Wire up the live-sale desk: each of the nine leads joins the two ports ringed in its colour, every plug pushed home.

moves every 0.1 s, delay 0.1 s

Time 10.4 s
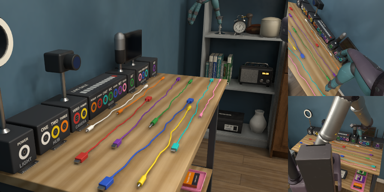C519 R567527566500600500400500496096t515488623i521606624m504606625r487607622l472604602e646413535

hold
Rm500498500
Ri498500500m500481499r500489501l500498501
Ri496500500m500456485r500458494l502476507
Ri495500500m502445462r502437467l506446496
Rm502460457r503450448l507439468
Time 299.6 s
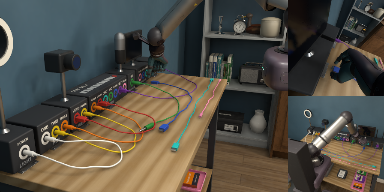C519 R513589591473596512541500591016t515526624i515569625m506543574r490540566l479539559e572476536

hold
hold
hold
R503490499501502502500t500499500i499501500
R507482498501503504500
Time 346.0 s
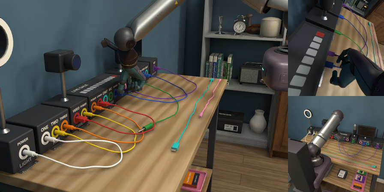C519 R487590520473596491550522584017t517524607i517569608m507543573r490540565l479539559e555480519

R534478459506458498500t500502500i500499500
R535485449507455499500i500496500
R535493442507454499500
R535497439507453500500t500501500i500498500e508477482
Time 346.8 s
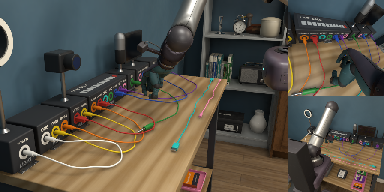C519 R509584486486598487454506589015t517526607i517568607m507544574r490540566l479539559e563460509

R520524467503467503500
R513523480502475503500
R506515491
R503508497500493501500
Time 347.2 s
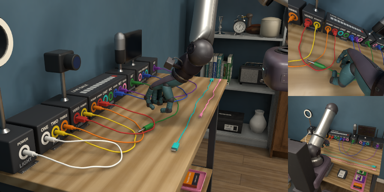C519 R515591476488598486427501568015t517526607i517568607m507544574r490540566l479539559e559465508

R501502499
hold
hold
R503505504t500499500
R505512507500499501500t500503499i501496499m500500499
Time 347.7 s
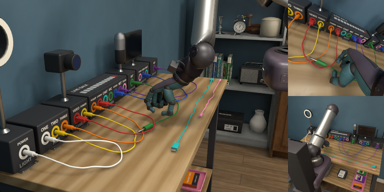C519 R516593475488598485423500564015t517526607i517568607m507544574r490540566l479539559e557467509

R505518507t500500499i500499500m499500500
R503520504t500505498i501495498m500500498r500500499l500501499
R498517498t500500501i500501501m500500501r500500501l500500501
R494513492t500499501m500500501r500500501l500500501
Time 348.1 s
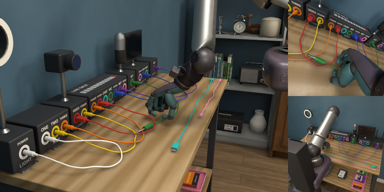C519 R517598477488598485422500563012t517527606i518566607m506544574r490540566l479539559e555471512

R491507488t500498501m500500501
R490503486
R490499487
R492496489
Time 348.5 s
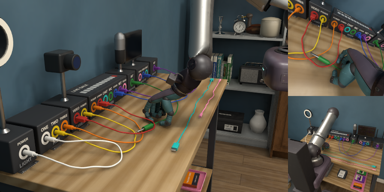C519 R514601473488598485422500563013t517527607i518567608m506544574r490540566l478539560e552475509

R494495491
R494494492
R494496492
R494499491
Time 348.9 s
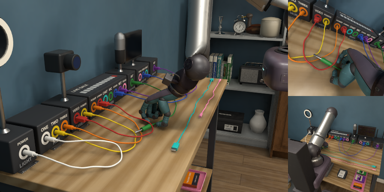C519 R511600470488598485422500563013t517527606i518567608m506544574r490540566l478539560e551475506

R495502492
R496504494
R498504497
R499505498
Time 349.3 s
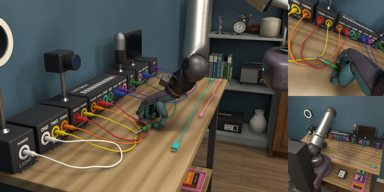C519 R509600468488598485422500563013t517527606i518567608m506544574r490540566l478539560e549476504

hold
hold
hold
hold
